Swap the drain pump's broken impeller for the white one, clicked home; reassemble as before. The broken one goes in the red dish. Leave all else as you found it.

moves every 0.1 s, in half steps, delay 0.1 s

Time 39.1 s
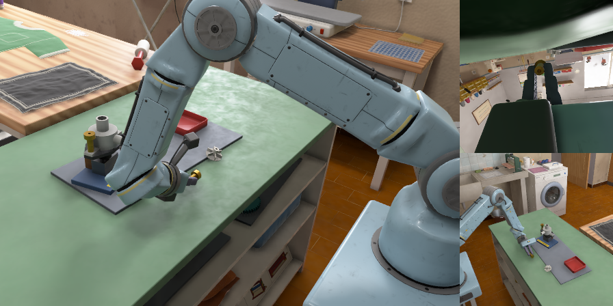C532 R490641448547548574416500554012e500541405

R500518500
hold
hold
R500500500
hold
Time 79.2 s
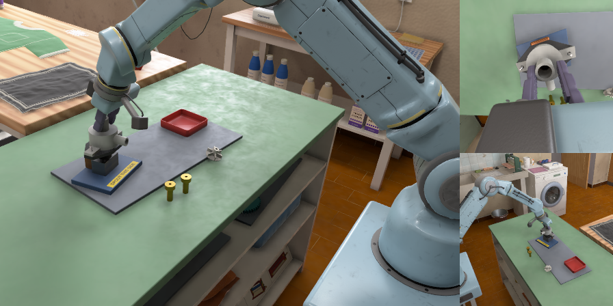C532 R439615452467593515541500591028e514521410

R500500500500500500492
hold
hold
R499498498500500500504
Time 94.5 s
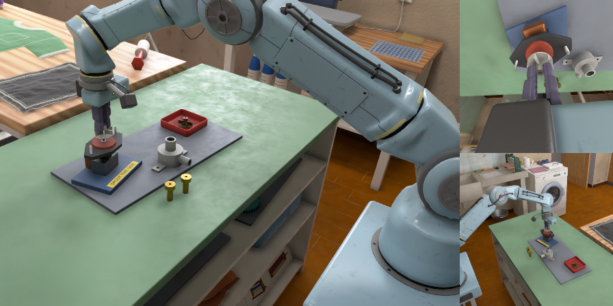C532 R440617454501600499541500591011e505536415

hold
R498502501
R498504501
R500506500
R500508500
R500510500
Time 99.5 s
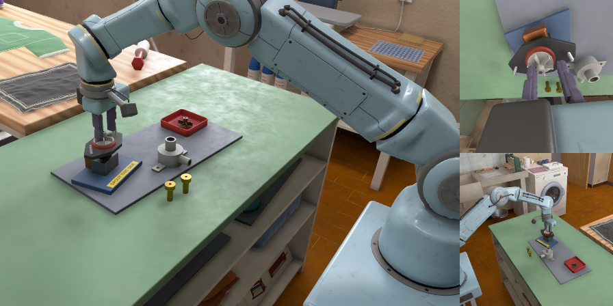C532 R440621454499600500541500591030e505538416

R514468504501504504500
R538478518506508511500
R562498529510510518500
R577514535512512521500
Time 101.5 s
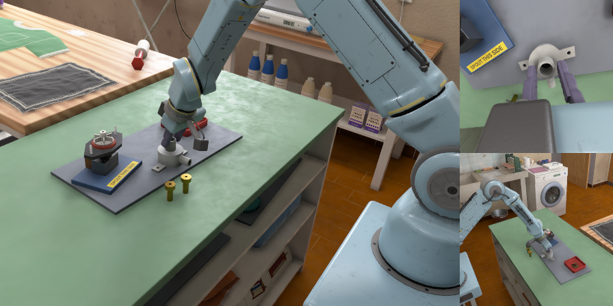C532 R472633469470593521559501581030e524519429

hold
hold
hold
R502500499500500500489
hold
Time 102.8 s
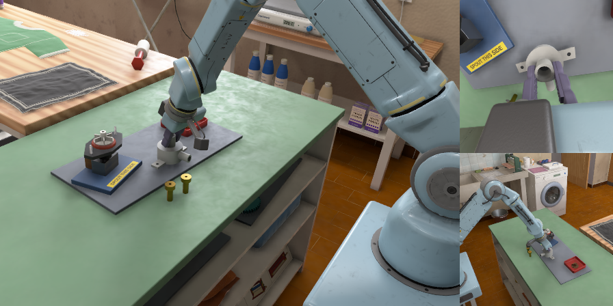C532 R472632470470593520558501581024e525518428

R465412482502490499500
R449414475500488497500
R430426464499488498500
R419436458500488500500
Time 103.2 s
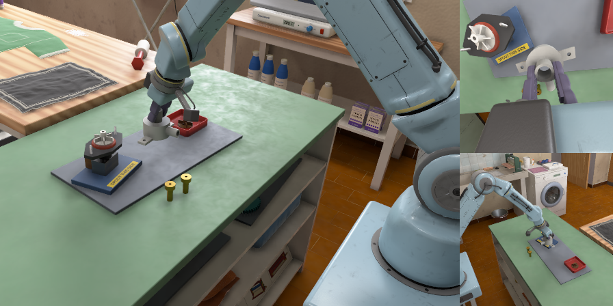C532 R463612465469593518551500586024e527511419

R414458454500488500500
R408476454500488500500
R420496462501490502500
R447516473500494503500
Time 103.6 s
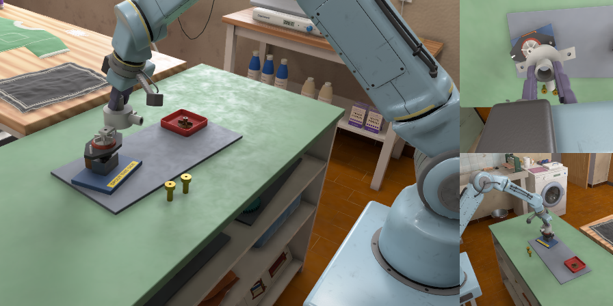C532 R444604455468593516543500590024e521513410

R471526487498496501500
R489524496
R499518498
hold
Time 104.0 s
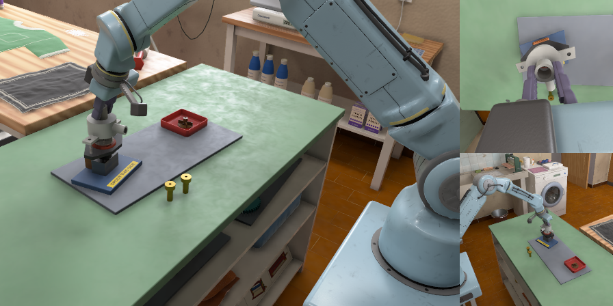C532 R439609452467593515541500591024e516518410

hold
hold
R501500502
hold
R501502502
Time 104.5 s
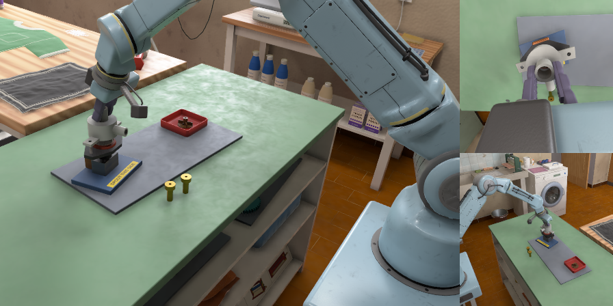C532 R439609452467593515541501591024e516518410

R500508500
R500512500
R500512500
R501510502
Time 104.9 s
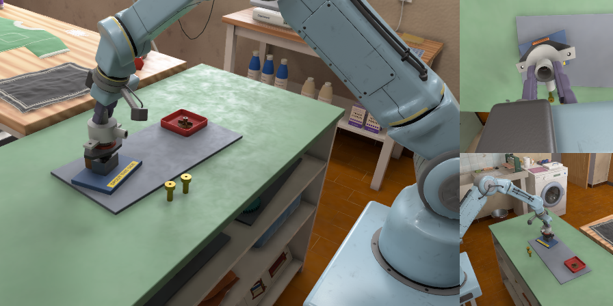C532 R439611452467593514541501591024e516519410

R501512502
R500512500
R500512500
R500510500
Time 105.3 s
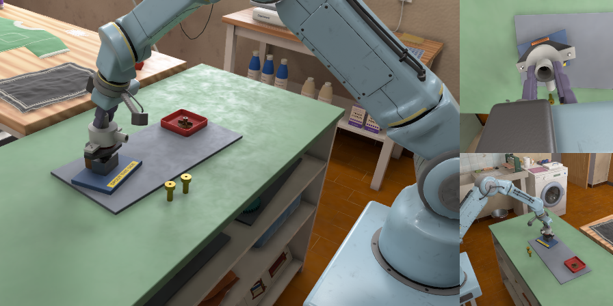C532 R439614452467593514541501591024e515520411

R500510500
R500508500
hold
hold
R500502500500500500510
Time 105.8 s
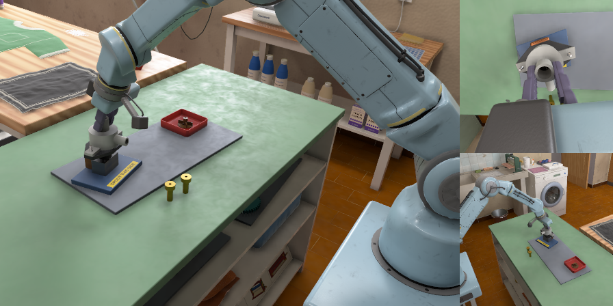C532 R439615452467593515541501591024e515521411

R500502500500500500506
hold
R500502500
hold
R499500498
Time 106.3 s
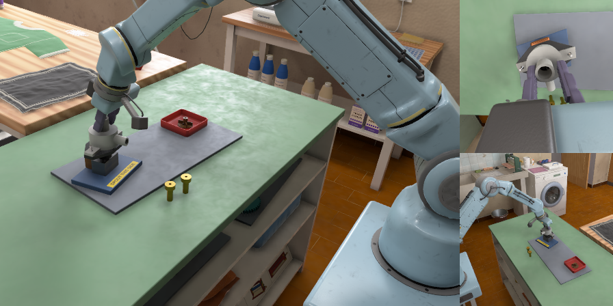C532 R439615452467593515541501591030e514521411

R499488496500498500500
R500470497500492497500
R514462491499482496500e520476499
R536468484496468493500
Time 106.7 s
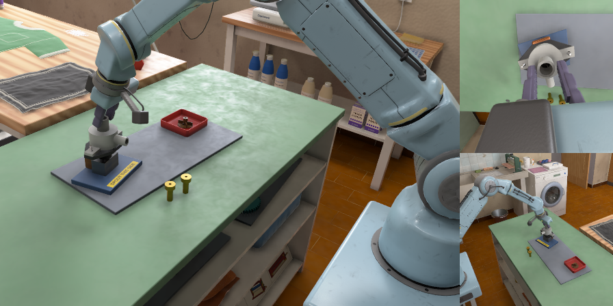C532 R439611452467594513537500593030e515520411

R558486473497452487500
R577508468499440483500
R585528462499434480500
R586540463499434480500
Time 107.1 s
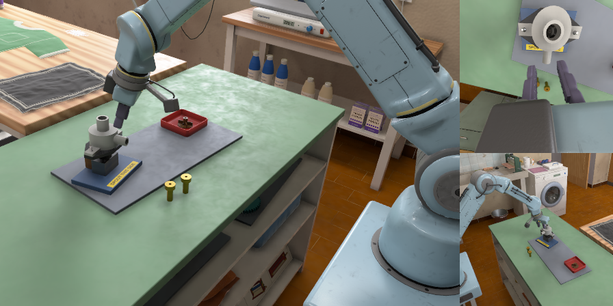C532 R453610446474597501500499600030e524512415

R584548467502434480500
R581552470506432482500
R574558471509434482500
R565564475510438484500
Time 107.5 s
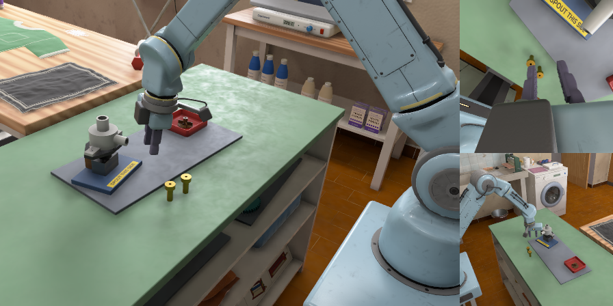C532 R471621439490599495451499587030e529510420

R549558481510446487500
R531544490508462491500
R517528496503478495500
R507512499
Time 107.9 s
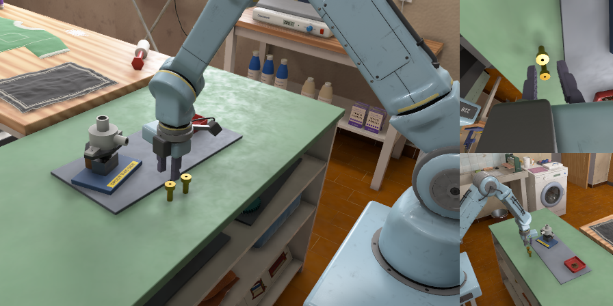C532 R481632436499600500424500565030e526513421

R502502499500498500500
hold
hold
R498512501
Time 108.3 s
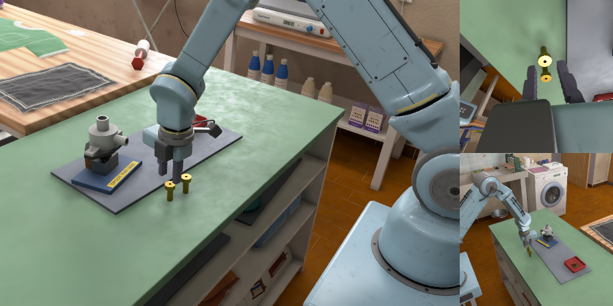C532 R481633435500600500422500563030e525514421

R498524501
R498530501
R497526503
R497514503
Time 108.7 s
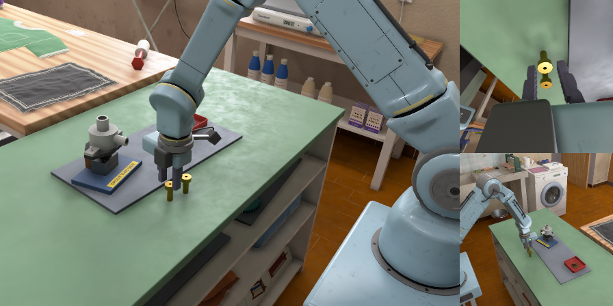C532 R481638436500600500423500563030e523517422

hold
R500500500
hold
R500500500502500499487
hold
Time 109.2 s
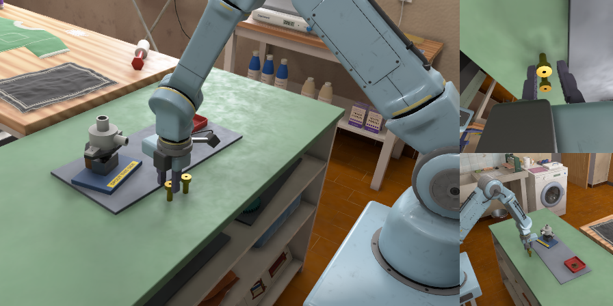C532 R481639436500600500423500563030e522518423

hold
hold
R500500500500500500492
hold
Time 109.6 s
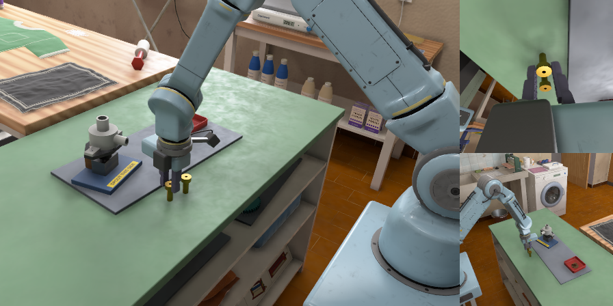C532 R481639436500600500423500563022e521518422

R500498500
R496484501500492500500
R485466504500482500500
R462448510500460500500
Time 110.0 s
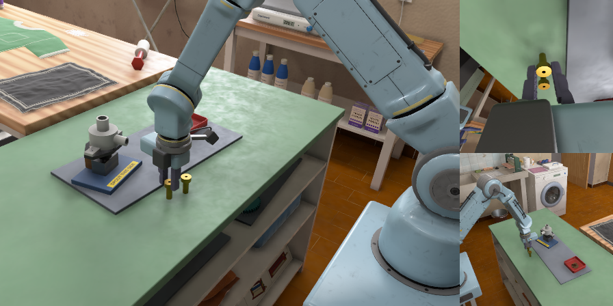C532 R480637436500600500420500560022e522517422

R440436515500440500500e513492510
R427430518500430500500e509498514
R421430518500424500500e502508519
R420434522500424500500e494518521
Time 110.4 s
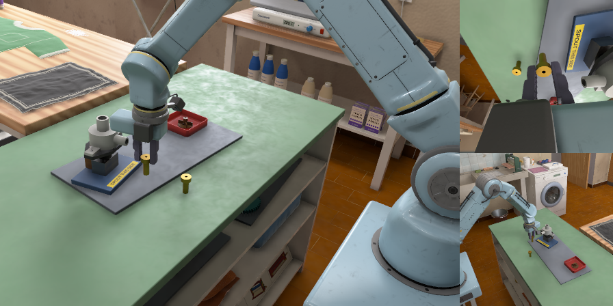C532 R466623439500600500402500518022e525515424

R417436521500424500500
R412442522500424500500
R414452521500426500500
R429478517500438500500
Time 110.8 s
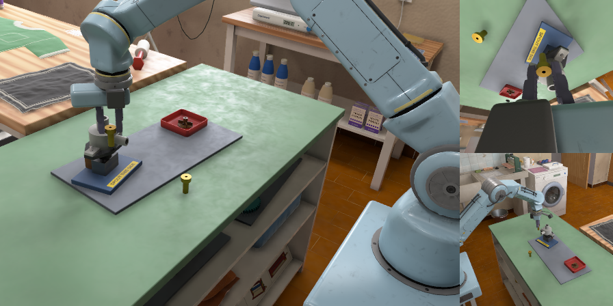C532 R448609444500600500407500462022e522521428

R449506510500454500500
R472520507500472500500
R491522502500488500500
R500512500
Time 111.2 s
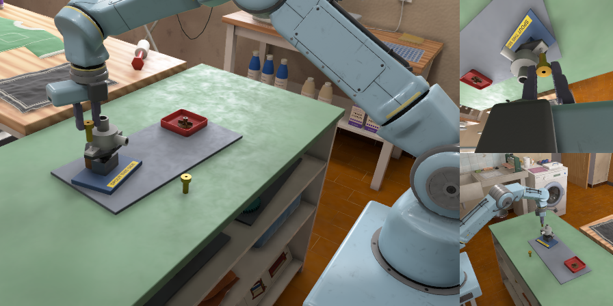C532 R439610446500600500422500437022e515532430

hold
hold
R500500500
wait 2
R503500500
R503504500
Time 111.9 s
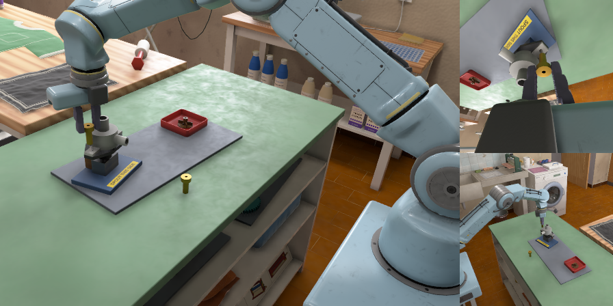C532 R439611446500600500423500436022e515533431

R501508502
R500510500
R500508500
R500508500
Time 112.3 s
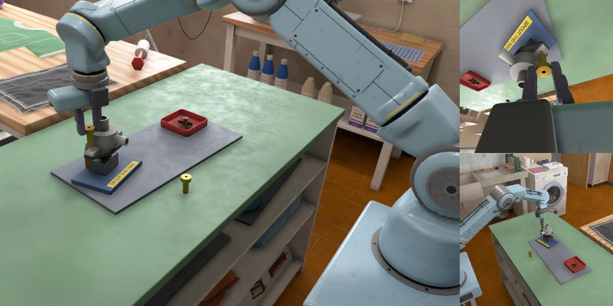C532 R439613446500600500423500436022e515533431

R500508500
R500508500
R500508500
hold
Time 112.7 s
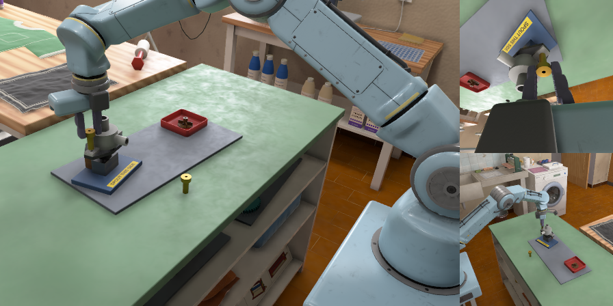C532 R439615446500600500423500436022e514534431

hold
R500500500500524500504
R500500497500552500500
R501500494500580500500
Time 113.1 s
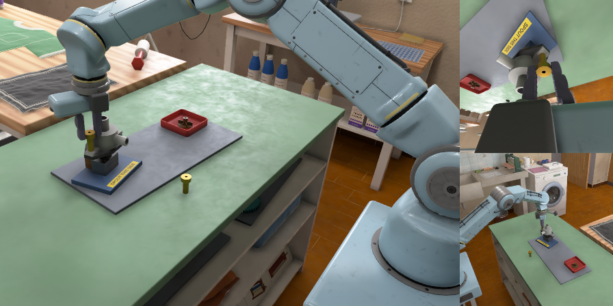C532 R439615446500600500421500438022e514534431

R501500492498598501500
R498500491500606503500
R496500493501608502500
R495500491501608502500
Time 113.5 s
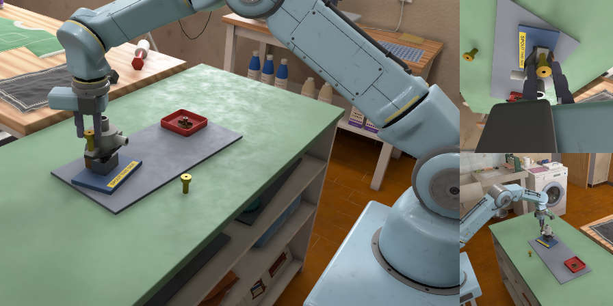C532 R440615444500600500400500506022e513532426

R494500492501606502500
R492500494501608502500
R492500496501608502500
R490500498501608502500
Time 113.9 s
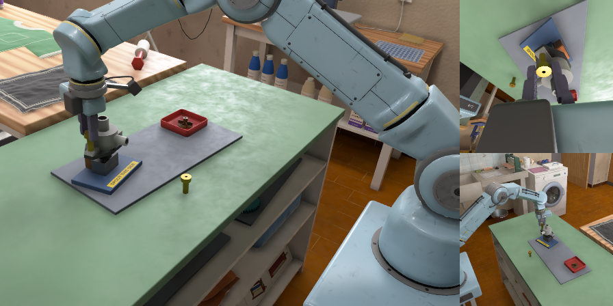C532 R439616442500600500435500576022e510531420

R492500499501608502500
R490500500501608502500
R491500502500608500500
R493500504500606500500
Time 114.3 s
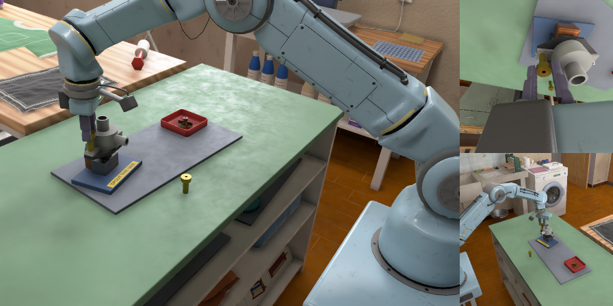C532 R436616441500600500511500599022e507533414

R492500506500608500500
R495500507500608500500
R496500508500608500500
R496500508500606500500e484518474
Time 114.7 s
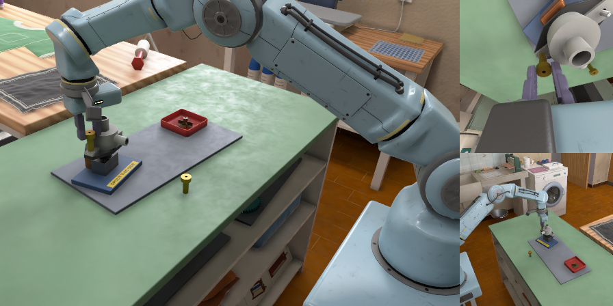C532 R435616442500600500573500568022e504536409

R499500508500608500500e486518473
R502500509500608500500
R504500507500606500500
R504500507500608500500
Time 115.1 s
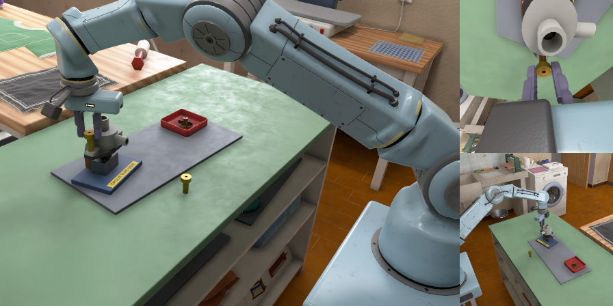C532 R434616444500600500600500495022e501540404

R505500506500608500500
R507500505500606500500
R508500504500606500500
R508500501500606500500
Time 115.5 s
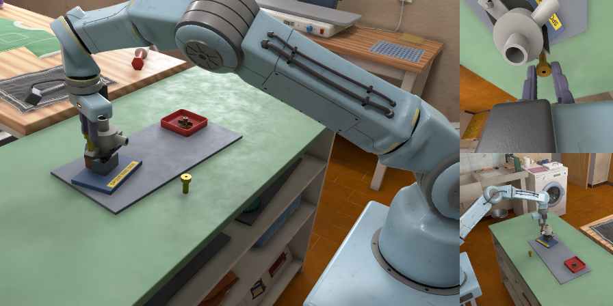C532 R435616446500600500558500418022e499543400

R508500501500606500500
R509500498500606500500
R507500496500606500500
R506500495500606500500
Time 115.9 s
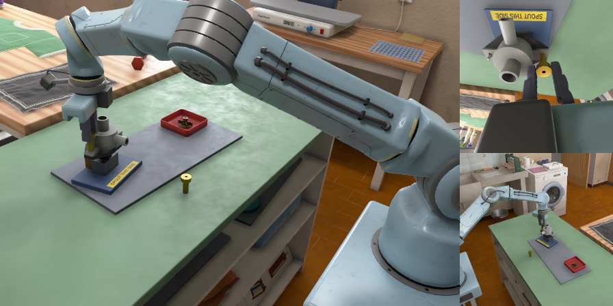C532 R438616447500600500481500402022e497546394

R505500493500604500500e489528468
R503500495500588500500
R502500496500566500500
R500500497501534502500
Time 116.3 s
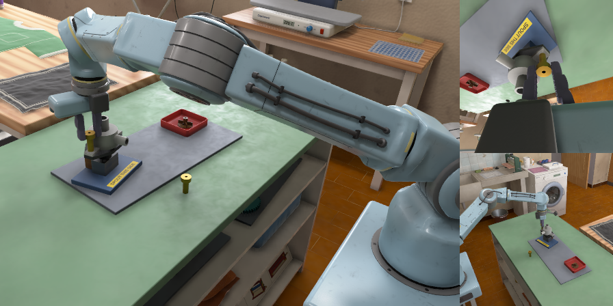C532 R439616445501600499419500441022e495551388

R499500498501512502500
hold
hold
R498500501500496500510
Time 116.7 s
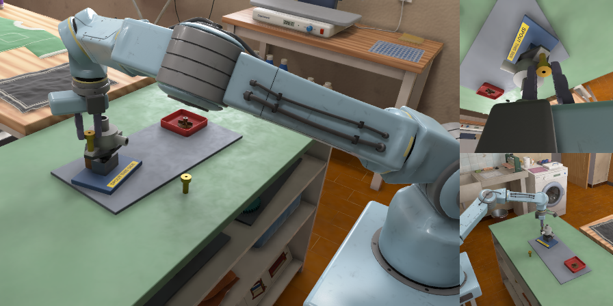C532 R439616445501600500411500455022e494552387

R500502503500490500506
R499502506501470502500
R499502506500448500500
R496500508500422500500
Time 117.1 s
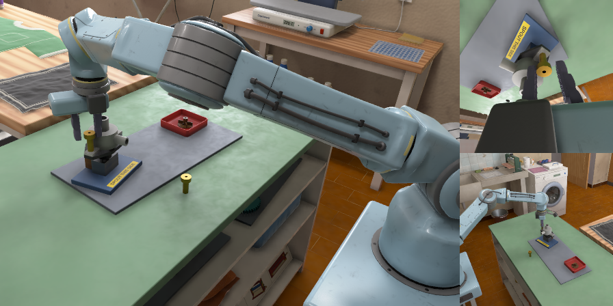C532 R439616445500600500416500446028e495551388

R492498509500404500500
R491500508500394500500
R488500504500392500500
R488500502500394500500
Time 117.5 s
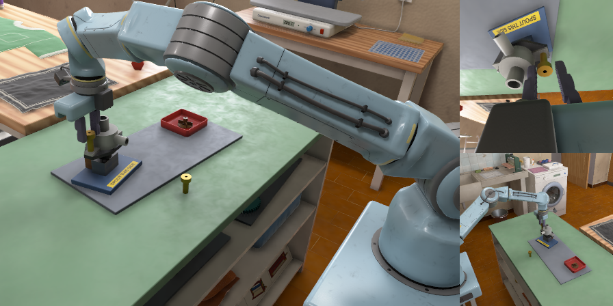C532 R438616447500600500468500405028e496547394

R489500499500394500500
R489500496500394500500
R489500493500394500500
R489498493500392500500
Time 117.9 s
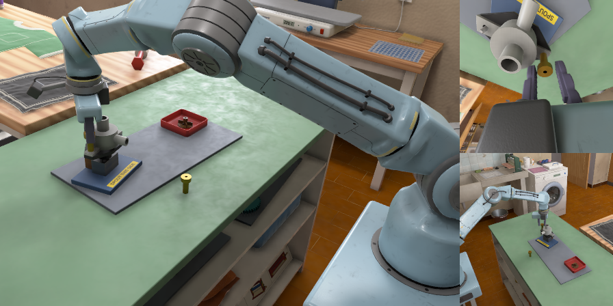C532 R436616447500600500536500407028e498543400

R494500492500394500500
R494500489502392499500
R496500488502394499500e506492511
R500500487499394498500e508490509
